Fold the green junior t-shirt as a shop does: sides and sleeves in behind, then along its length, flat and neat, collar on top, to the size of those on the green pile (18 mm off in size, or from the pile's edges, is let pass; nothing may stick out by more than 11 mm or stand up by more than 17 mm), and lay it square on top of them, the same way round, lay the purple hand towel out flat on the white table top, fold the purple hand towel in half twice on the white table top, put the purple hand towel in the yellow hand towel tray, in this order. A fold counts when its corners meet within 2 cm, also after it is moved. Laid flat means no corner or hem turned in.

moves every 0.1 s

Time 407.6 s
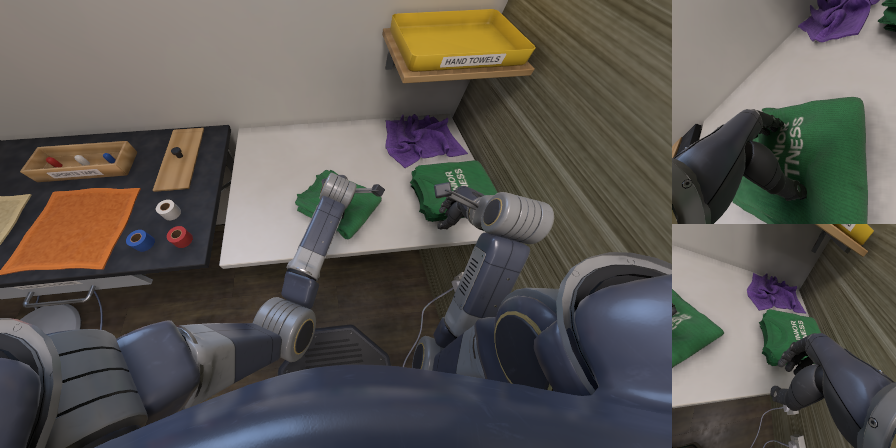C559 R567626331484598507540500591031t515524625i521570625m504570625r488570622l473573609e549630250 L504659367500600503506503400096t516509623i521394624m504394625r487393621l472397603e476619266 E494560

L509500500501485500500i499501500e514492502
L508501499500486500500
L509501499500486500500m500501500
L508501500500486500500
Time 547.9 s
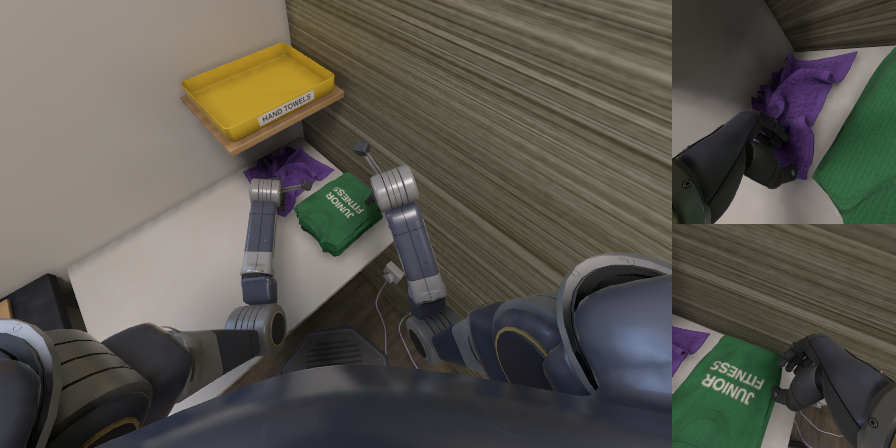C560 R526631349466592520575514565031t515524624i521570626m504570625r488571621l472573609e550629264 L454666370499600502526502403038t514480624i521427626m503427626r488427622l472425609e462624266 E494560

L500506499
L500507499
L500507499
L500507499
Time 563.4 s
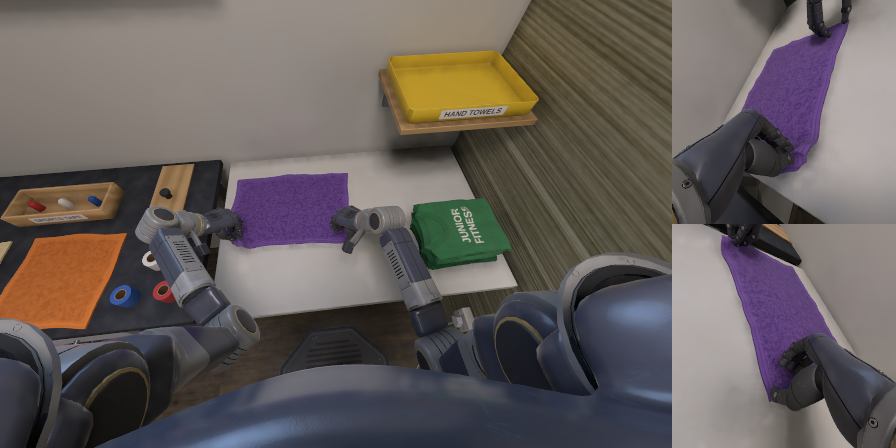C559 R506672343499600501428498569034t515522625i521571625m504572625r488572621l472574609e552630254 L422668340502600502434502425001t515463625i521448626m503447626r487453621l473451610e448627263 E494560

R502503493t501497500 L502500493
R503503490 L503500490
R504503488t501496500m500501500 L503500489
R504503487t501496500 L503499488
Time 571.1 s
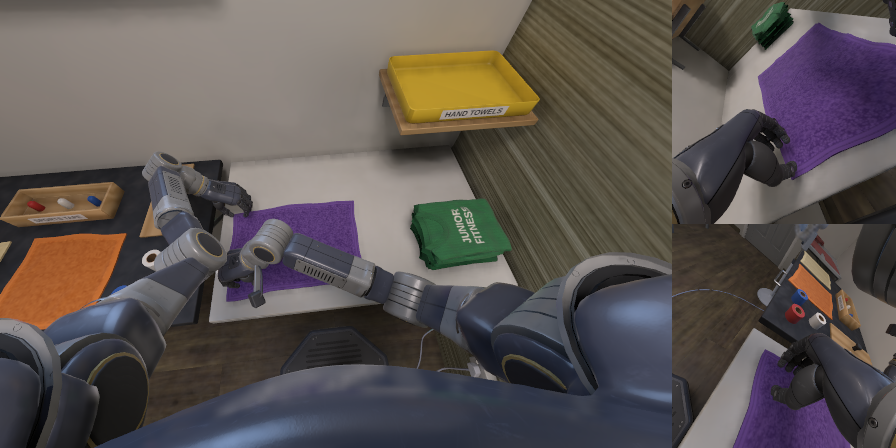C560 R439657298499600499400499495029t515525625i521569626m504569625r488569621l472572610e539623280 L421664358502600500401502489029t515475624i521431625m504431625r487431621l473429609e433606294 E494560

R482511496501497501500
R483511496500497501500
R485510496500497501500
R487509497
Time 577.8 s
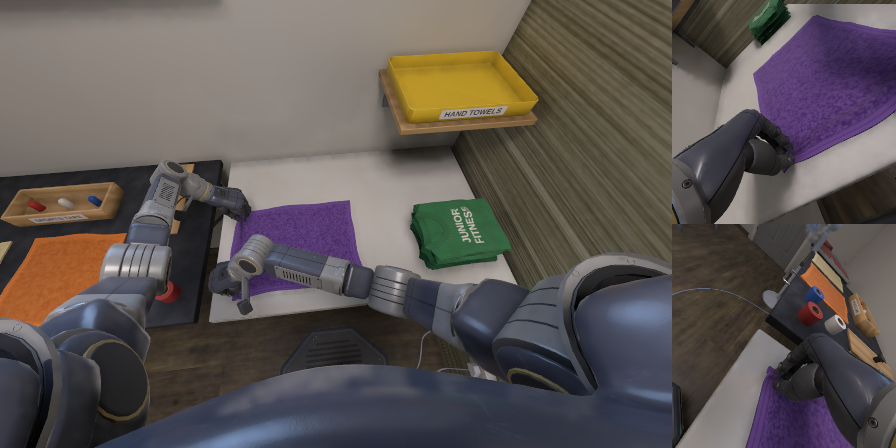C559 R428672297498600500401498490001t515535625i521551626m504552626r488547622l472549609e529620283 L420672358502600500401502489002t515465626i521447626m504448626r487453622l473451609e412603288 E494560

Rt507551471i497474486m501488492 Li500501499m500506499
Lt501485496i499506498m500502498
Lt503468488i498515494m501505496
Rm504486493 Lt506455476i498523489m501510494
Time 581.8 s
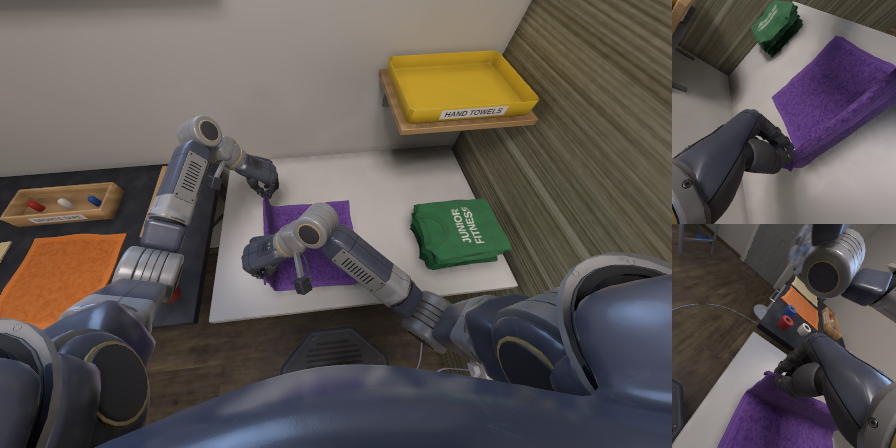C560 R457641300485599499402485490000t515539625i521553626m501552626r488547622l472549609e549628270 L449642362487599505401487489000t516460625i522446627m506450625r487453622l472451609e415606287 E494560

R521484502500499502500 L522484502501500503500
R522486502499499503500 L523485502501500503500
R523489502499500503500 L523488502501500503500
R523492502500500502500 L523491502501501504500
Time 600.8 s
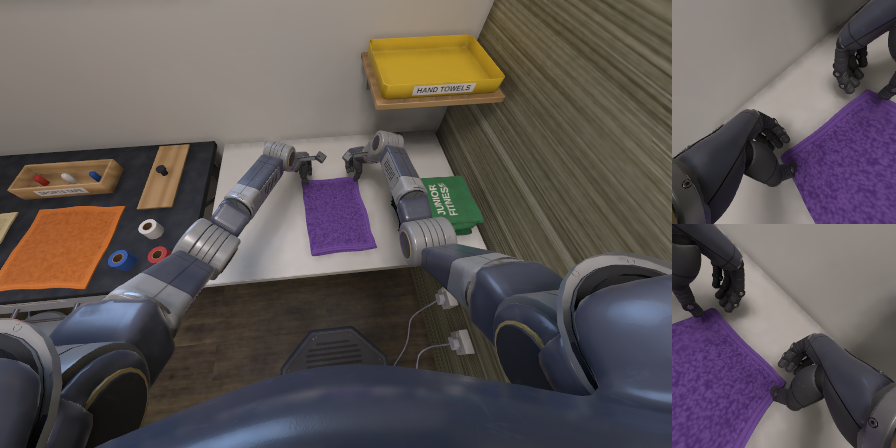C560 R515665400490599492461503592030t515524624i521569626m504569625r487570622l472572609e546609304 L475665396512599496494497400030t515476624i521430625m504431625r487430621l472428610e439603298 E494560

R500499499
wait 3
R500502499 L500502498
R500505500 L500506499
R500507500 L500508499
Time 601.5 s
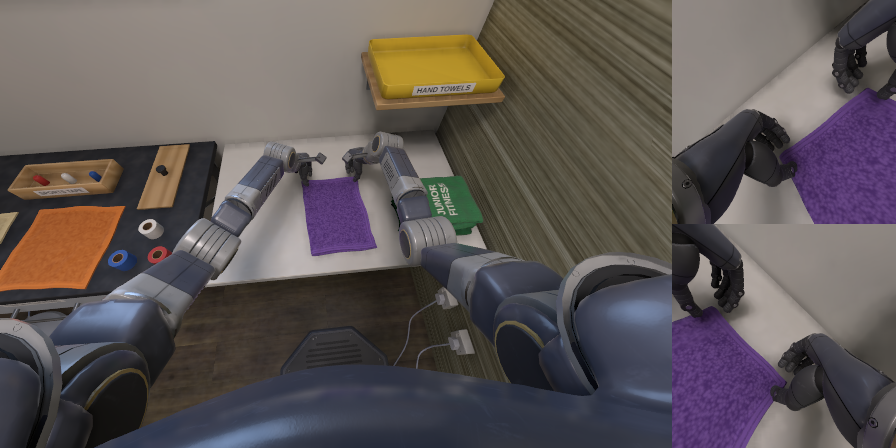C560 R515666401490599492461503592030t515524624i521569626m504569625r487570622l472572609e546608305 L475666396512599496494497400030t515476624i521430625m504431625r487430621l473428610e440603298 E494560

R500509499 L499509499
R499509499 L500510499
R499509499 L500509499
R500508500 L500507499
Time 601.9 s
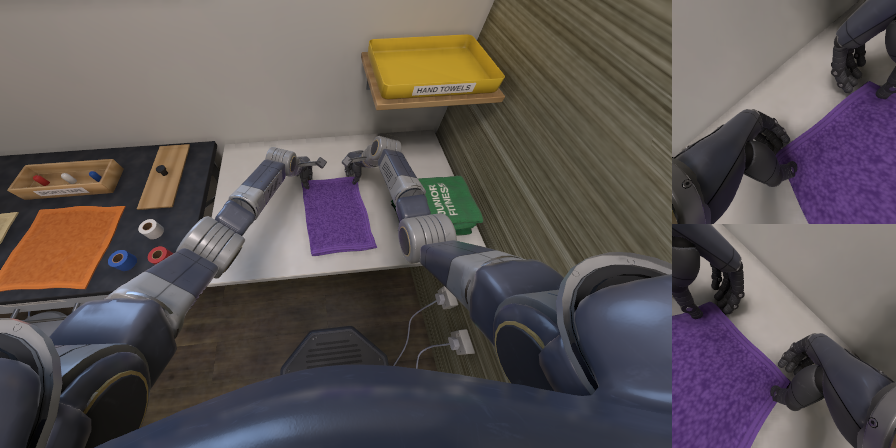C560 R515671401490599492461503592030t515524624i521569626m504569625r487570622l472572609e545607306 L475671396512599496494497400030t515476624i521430625m504431625r487430621l472428610e442603299 E494560

R500506500 L500506499
hold
hold
Rt499502500
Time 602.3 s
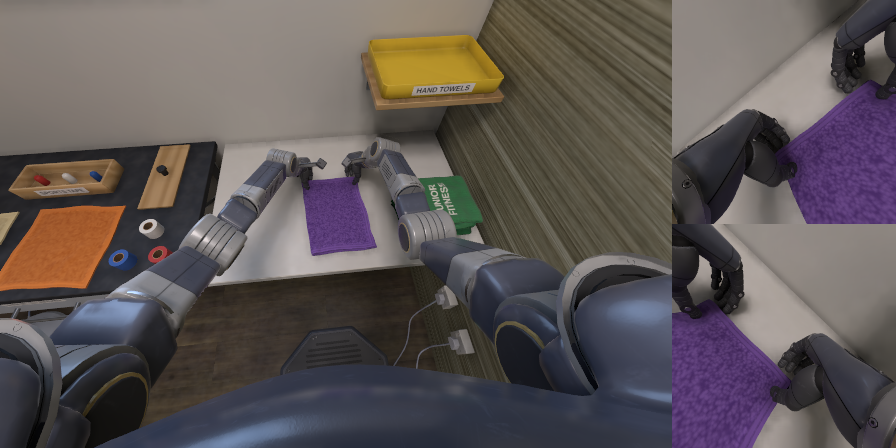C559 R515672402490599492461503592031t515523624i521569626m504569625r487570622l472572609e545606308 L475672397512599496494497400031t515477624i521430625m504431625r487430621l472428610e443602300 E494560

L499504498
Rt500505500i500495500m500497501r500495500l500495500 Lt501495500i500504500m500504500r500504500l500503500
R501503497t500506500i500494500m500496501 L499504497m500505500l500504500
R501504496i500494500m500495500r500494500l501495500 L499504496i500505500m500505500r500504500l500505500
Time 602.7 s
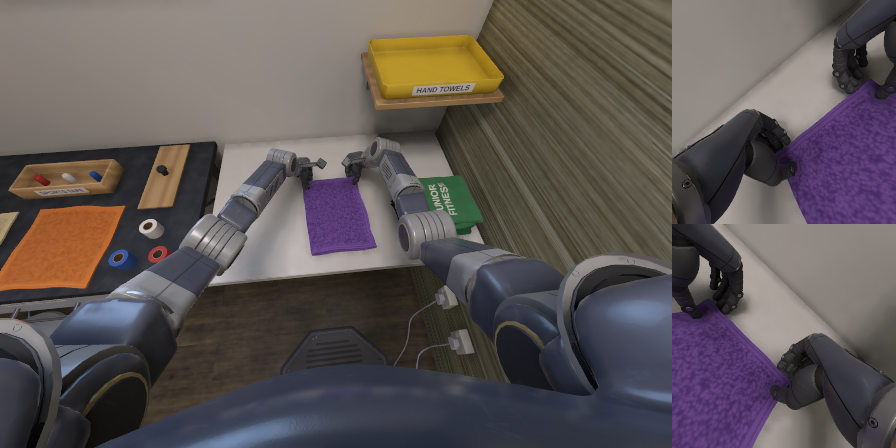C559 R515672402490599492461503592025t515525625i521565626m504566626r487566622l472568609e545606308 L475672397512599496494497400026t515475625i521433625m504435625r487433621l472431610e443602300 E494560

R502504495t500506500i500494500m500494500r500494500l501495500 L499504495t500494500i500505500m500505500r500505500l500505500
Rt500506500i500494500m500494500r500494500l500495500 L499504495i500505500m500505500l500506500
R501504495t499506500i500494500m500494500r500494500l500495500 L499504495t500495500i500505500m500505500r500505500l500506500
R501504495t499507499i500493499m500494499r500494500l500495500 L499504495t500494500i500505500m500506500r500505500l500506500
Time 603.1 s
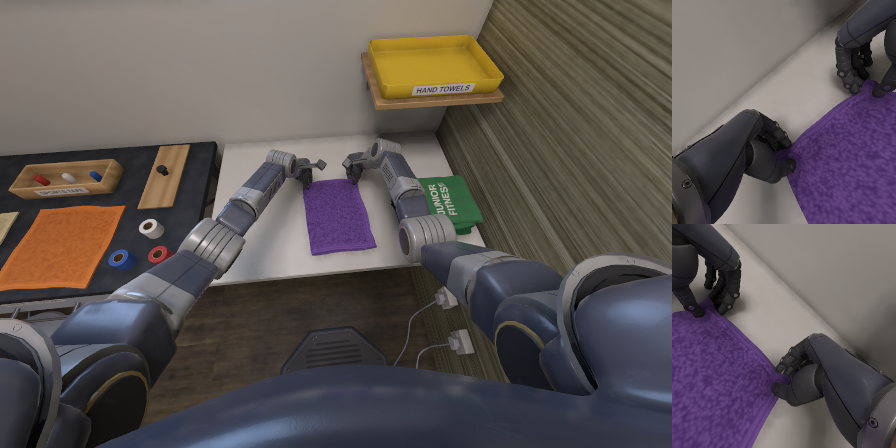C559 R515672401490599492461503592014t515530625i521559626m504560626r487559622l472562609e545607306 L474672396512599496494497400016t515471625i521439626m504440626r487438621l472438610e442603299 E494560

R502504495t500507499i500493499m500494499r500494500l500495500 L499504495t500494500i500505500m500506500r500505500l500506500
R502504495t500503499i500493499m500494499r500494500l500495500 L499504495t500494500i500506500m500506500r500505500l500506499
R502504495i500494500m500495500r500494500l500495500 L499504495t500493499i500506499m500507499r500505500l500506499
R502504495499500499500m500494500r500494500l500495500 L499504495t500493500i500507500m500508499r500505500l500506500
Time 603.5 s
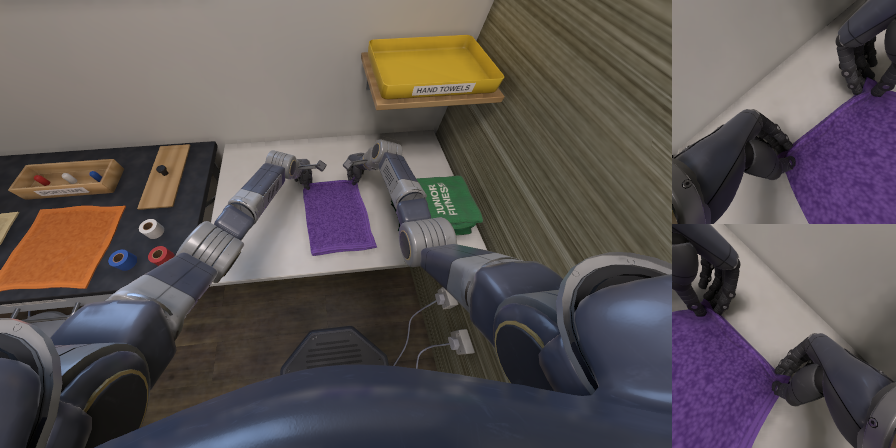C559 R516671400490599493461503592009t516531625i521555627m504555626r487551622l472555609e546609305 L475671395512599496494497400008t515467625i521444626m504444627r487445622l472445609e441605298 E494560

Ri500498499m500494500r500495499l500495500 Lt500498499i500506499m500508498r500505500
Ri500499499m500493499l500495500 L499505496i500507499m500503498r500505500l501505500
Rt499510498i499491497m500496498l501496500 Lt501486496i499508497m501507496r500506500
Rt502528490i498483493m501493495 Lt503469488i498516493m501511494
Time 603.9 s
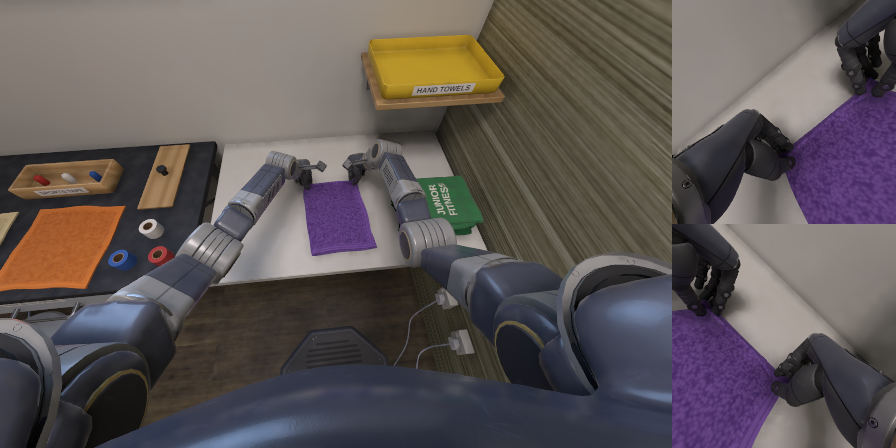C560 R516671400490599492461503592004t516531625i521549625m504551626r487548621l472550609e546609305 L475672394512599497494497400005t515467625i521448626m504446627r487451622l473451609e441605297 E494560

Rt504543479i497475488m501489493 Lt506455477i497523488m502515492
Rt505546474i495475486m501487492 Lt507453473i497526486m502517491
R501504498i493478488m502488494
R501504498500500500500t506544475i495476486 L498504498
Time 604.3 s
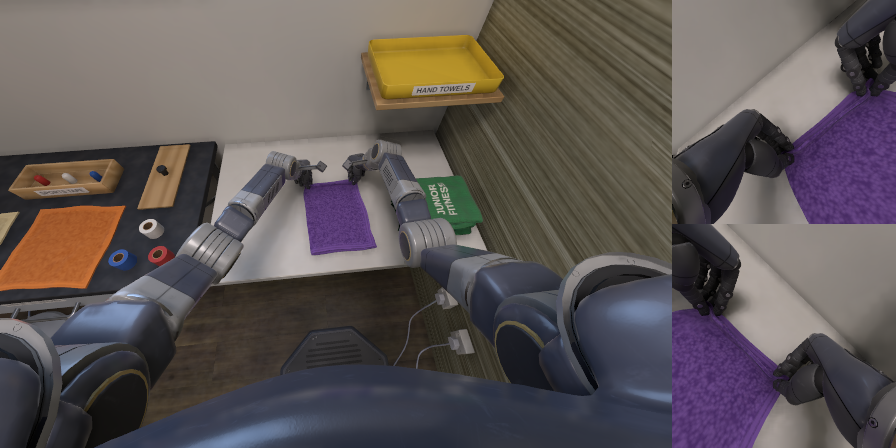C559 R516672399490599492461504592000t516535624i522549625m504549624r487547621l473549609e546609305 L475672394512599497494497400000t515462624i522447626m502448626r487453622l473451609e441605297 E494560

Ri495475486m501487494
Rt506544475
R502503498
R502501497t506544475m503487493 L498501497
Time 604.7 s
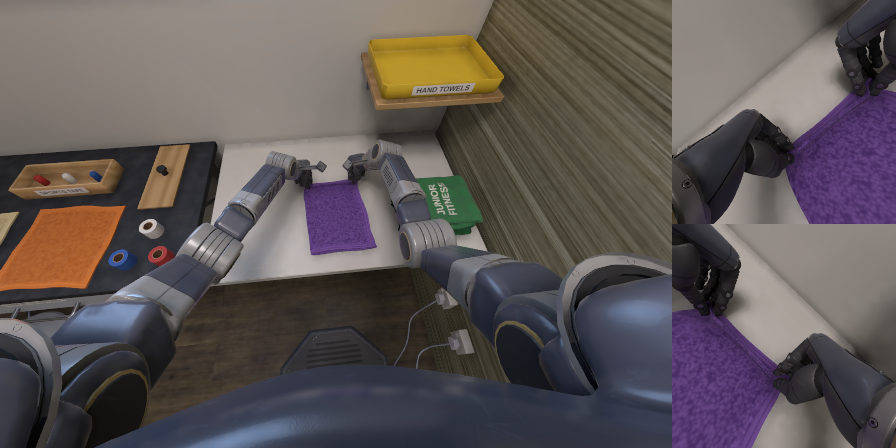C559 R516671399490599492461503592000t516536624i522550625m502548625r487547621l473549609e546609305 L475671394512599497494497400000t515462624i522447626m501448626r487453622l473451609e441605297 E494560

R502498496500500500500 L498498495
R502495495501500500500 L498495494501500500500m504515492
R502491494502500500500t506544474m503486492 L498491494
R502488494i495473485 L499489494501500500500
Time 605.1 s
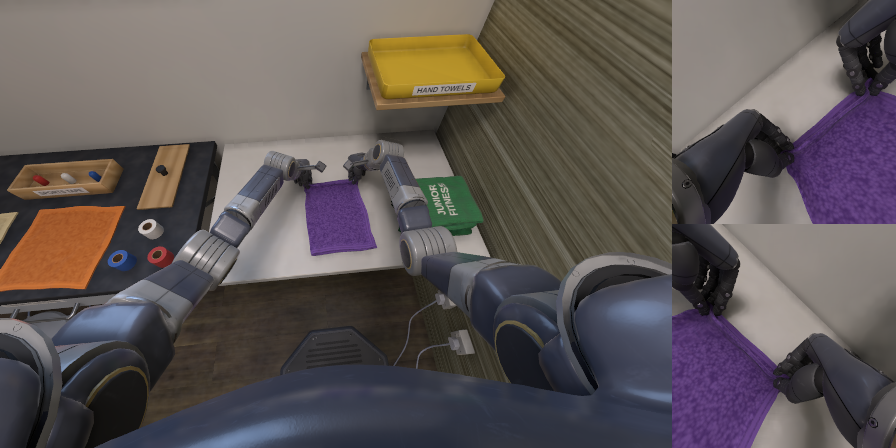C560 R516669397490599494461502592000t516537624i522550626m503548625r487547621l473549609e546612301 L475669392512599498494498400000t516462624i522447626m502449626r487453622l473451609e438607294 E494560

R502488494501500500500 L499488494502500500500i496528486
R502491495501500501500 L499490495
R502493496 L499493496
Lt506456473
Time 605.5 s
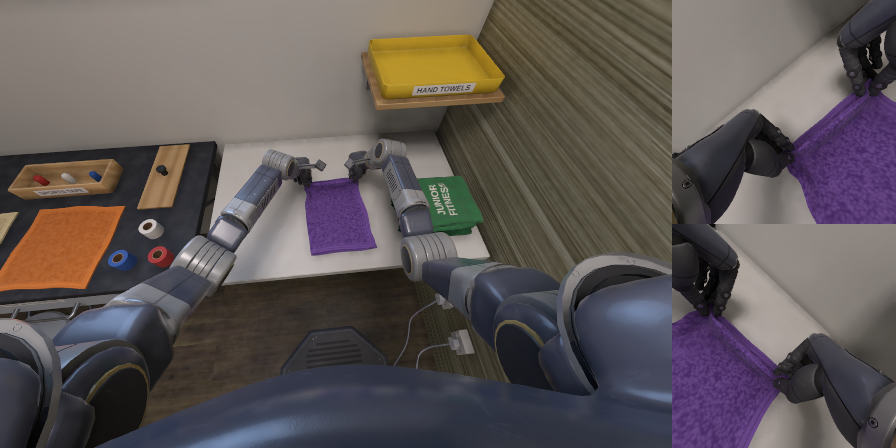C560 R516665396489599495461500592000t516537624i522550626m503548625r487547621l473549609e547614299 L475665391513599499494500400000t516462624i522447626m502449626r487453622l473451609e437609292 E494560

L498498499
R501499499
hold
R502498498 L499498498
R502496495502500500500 L499495495502500501500
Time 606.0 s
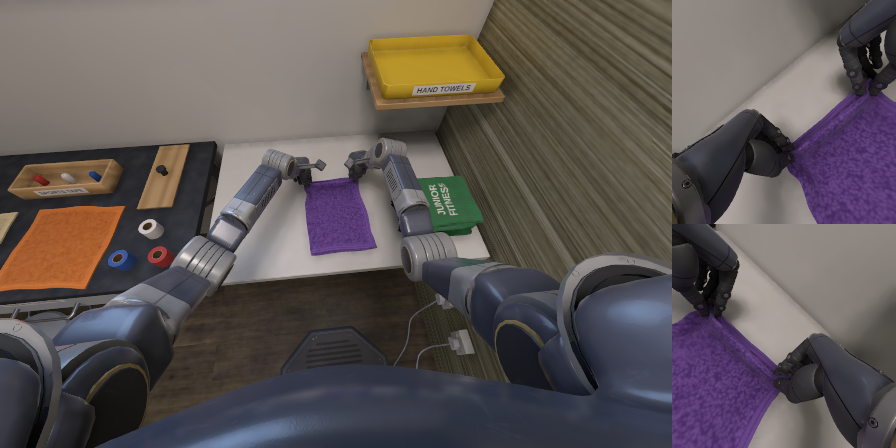C560 R516665396489599495461500592000t516537624i522550626m503548625r487547621l473549609e547614298 L475665391513599499494500400000t516462624i522447626m502449626r487453622l473451609e437609292 E494560

R503493491503500501500 L500492491503500501500
R503490488504500501500 L500490488504500500500
R504488486504500501500 L501488487504500499500
R504488485504500501500 L501488485504500500500
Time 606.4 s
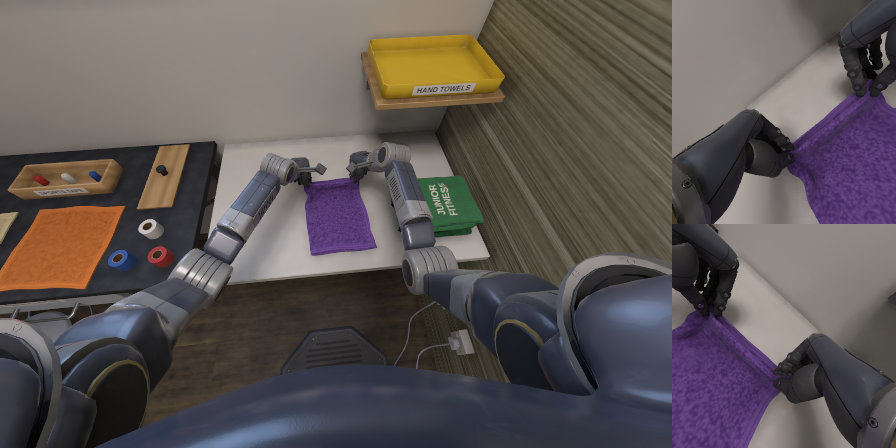C560 R516661392487599500461495592000t516537624i522550626m503548625r487547621l473549609e548618292 L476661387513599505494506400000t516462624i522447627m502449626r487453622l473451609e434614286 E494560

R504488485504500502500 L501488484505500500500
R504487484504500502500 L502488484505500500500e495510483
R505487483505500502500 L502488483505500500500e495509483
R505487482505501502500 L503488482505500500500
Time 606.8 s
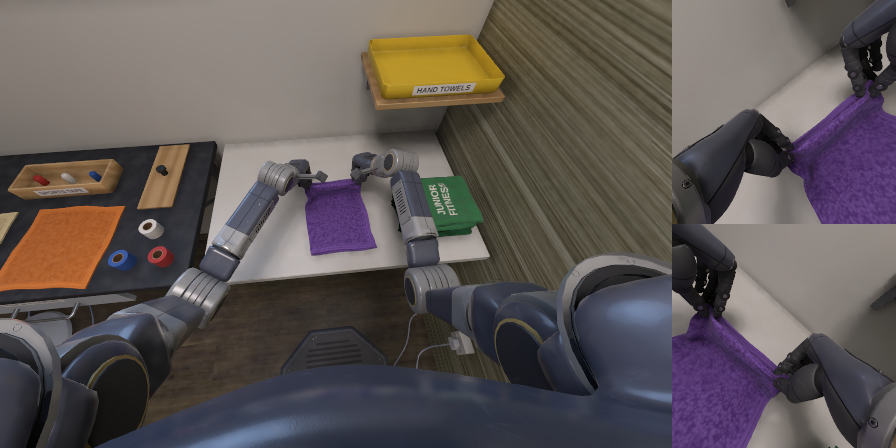C560 R518656386484598507461487591000t516537624i522551626m503548625r487547621l473549609e549623283 L476656380513598513494513401000t516462624i522447627m502449626r487453622l473451609e433619278 E494560

R504487481505500502500 L503487481505500500500
R504487482504500502500m503486492 L503487481505500500500
R505488482504500502500 L503489482504500499500
R505489482504500502500 L503491482504500499500
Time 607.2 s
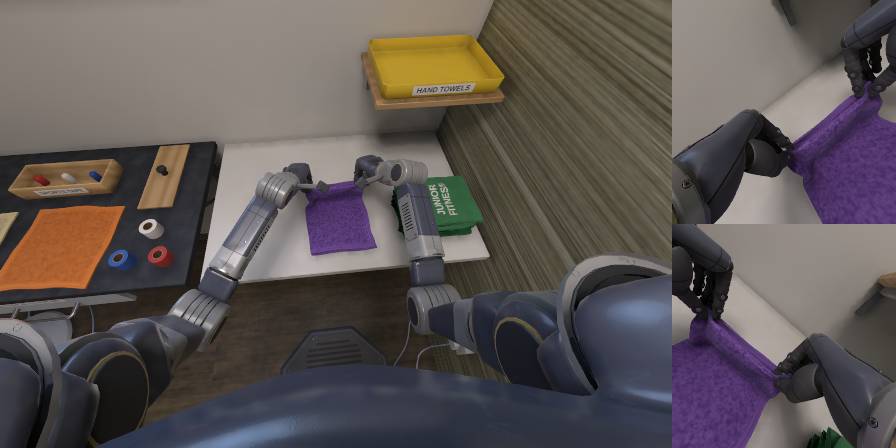C560 R519651378481597514462479590000t516537624i522551626m503549626r487547621l473549609e550627274 L478651373513597520495521402000t516461624i522446627m502449626r487453622l473451609e433623269 E494560

R504491483504500502500 L503491482504500500500
R504493484504500502500 L503493483504500500500i496529485
R503495485504500501500 L503495484505500500500
R503496486504500501500 L503497485505500500500
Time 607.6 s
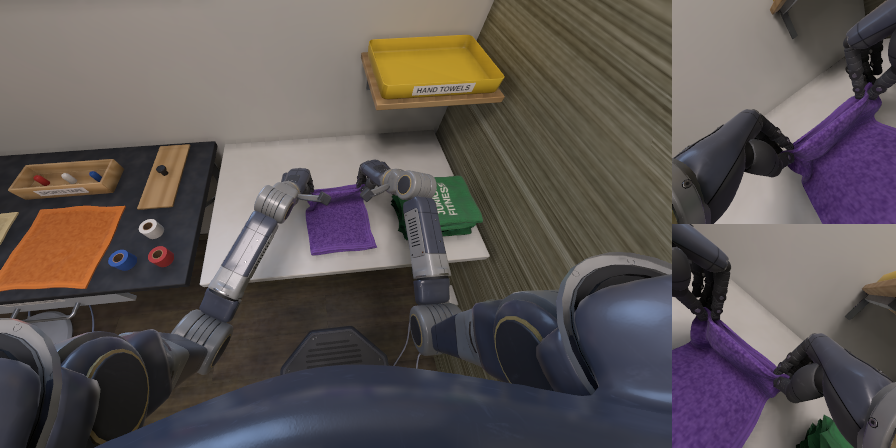C560 R520648372479596520463473589000t516537624i522551626m503549626r487547621l473549609e551629266 L479648366514595527495527404000t516461624i522446627m502449626r487453622l473451609e436627260 E494560

R502497488504500502500 L502497488504500500500
R501499492 L501498493
hold
L500500499
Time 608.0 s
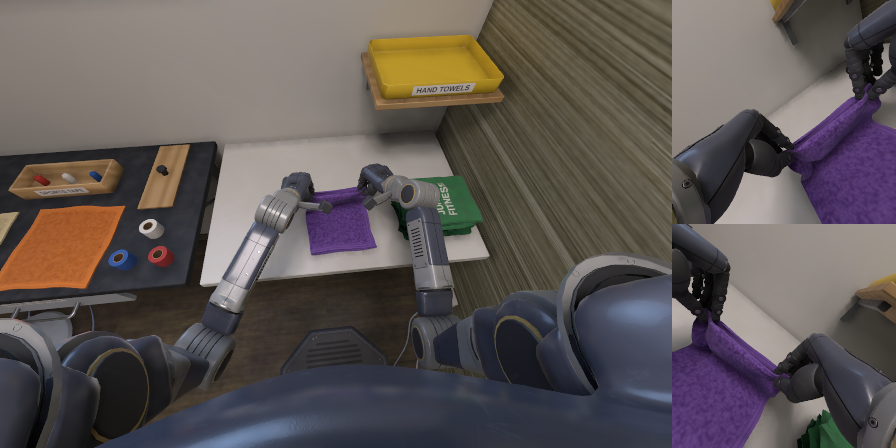C559 R521647369477594524463469588000t516537624i522551626m503549626r487547621l473549609e551629261 L480647363514594530495531405000t516461624i522446627m502449626r487453622l473451609e437628255 E494560

R500499500
hold
R501499498 L500499498
R501500495501500500500 L501500495502500500500
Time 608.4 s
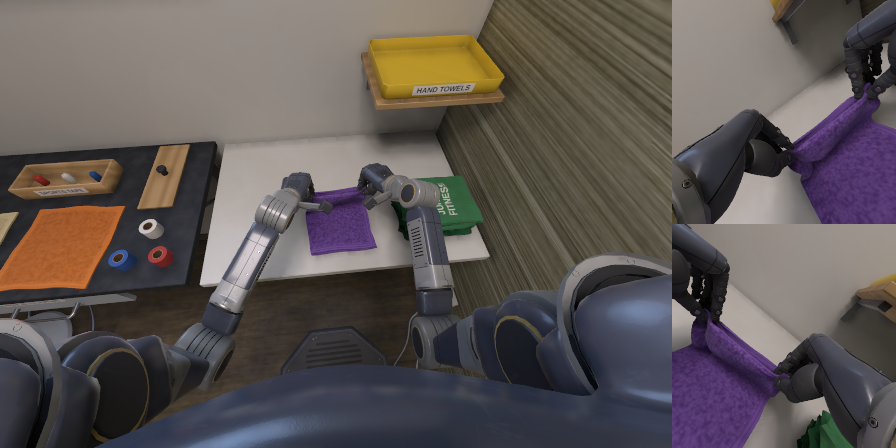C560 R521647369477594524463469588000t516537624i522551626m503549626r487547621l473549609e551629261 L480647363514594530495531405000t516461624i522446627m502449626r487453622l473451609e437628255 E494560

R502500491502500501500 L501500492503500500500
R502501488503500502500 L501501489503500500500
R503502487504500501500 L502502488504500500500
R503503487504500501500 L502503487505500500500
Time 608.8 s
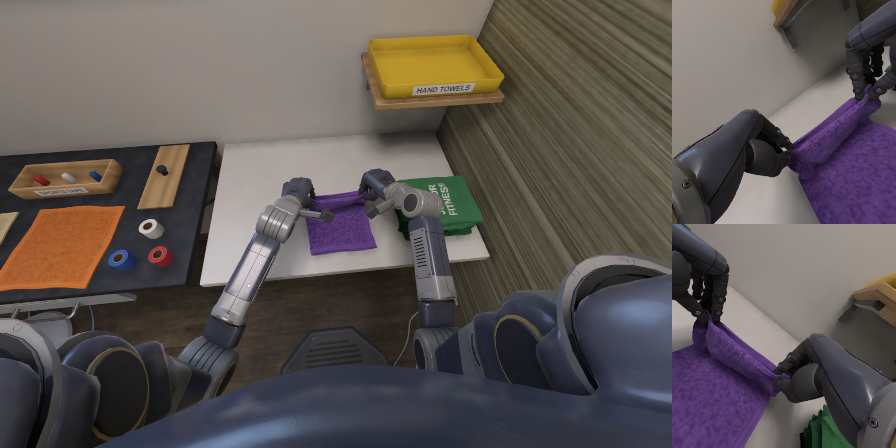C560 R522648365476593527464465586000t516537624i522551626m503549626r487547621l473549609e551630255 L481648359514593534495535407000t516461624i522446627m502449626r487453622l473451609e440629248 E494560

R503503486505500502500 L502504486505500500500
R503504485505500502500 L502505486505500500500
R503506485505500502500 L502505485506500499500
R503508484505499503500 L502507485506500499500
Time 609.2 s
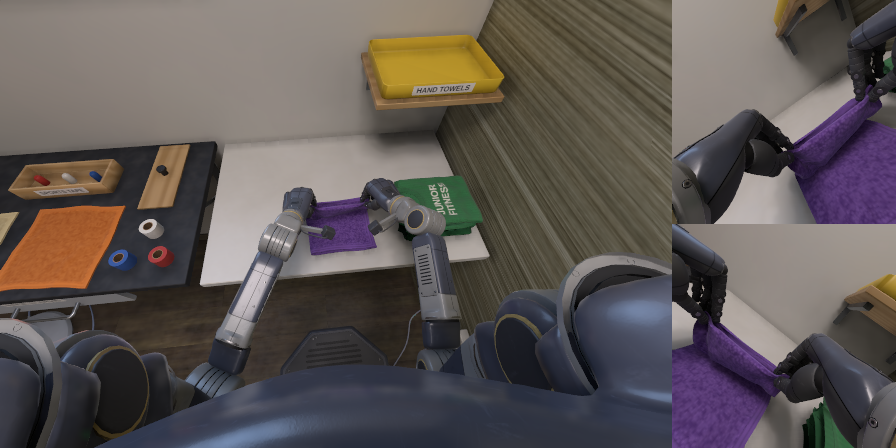C559 R523650359473590534465458584000t516537624i522551626m503549626r487547621l473549609e551629245 L482650354515590542495543410000t516461624i522446627m502449626r487453622l473451609e445629237 E494560

R503509484506499503500 L502509485506500500500
R502510484506500502500 L502511485506500500500
R503512484506500502500 L502512485506500500500
R503512485506500503500 L502513485507500500500
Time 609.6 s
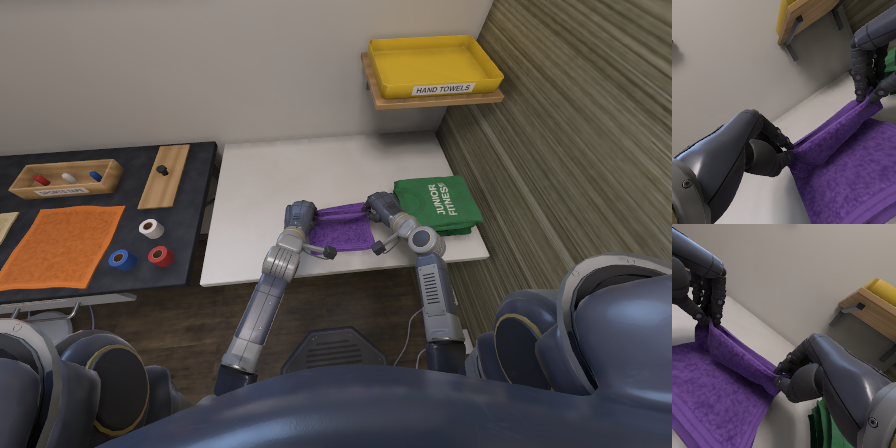C559 R524654353469585542466449579000t516538624i522551626m503549626r487547621l473549609e551627235 L483654348515586550495551414000t516461624i522446627m502449626r487453622l473451609e451628225 E494560

R502513485506500503500 L502513485507500499500
R502513485506500502500 L502512486506500499500
R503512486505500502500 L503512487506500500500
R503512487505500502500 L503512487506500500500
